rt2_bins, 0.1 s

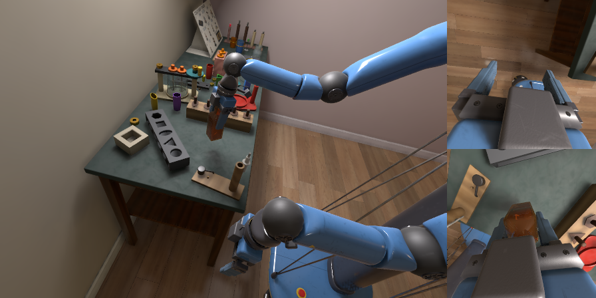R 685 -147 913, 13 12 -98, 68 -74 0, 56. L 511 281 865, 26 0 -97, 0 -100 0, 94. Base. Camera 565 503 1439, 7 -70 -71, -96 -25 15

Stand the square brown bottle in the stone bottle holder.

0 128 128 128 128 128 128 129 128 128 128 128 128 128 0 132 124 130
